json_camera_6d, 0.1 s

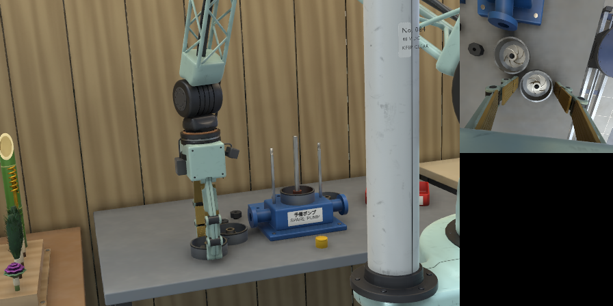R -49 206 1458, 7 97 21, 25 19 -95, 102. Camera 536, -6 -97 -21
{"arm": {"position": [-0.049, 0.206, 1.458], "rotation": [0.967, -0.114, 0.227, 0.246, 0.191, -0.950], "gripper": 0.102}}

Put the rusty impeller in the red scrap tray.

{"arm": {"position": [-0.049, 0.198, 1.456], "rotation": [0.967, -0.114, 0.227, 0.246, 0.192, -0.950], "gripper": 0.102}}
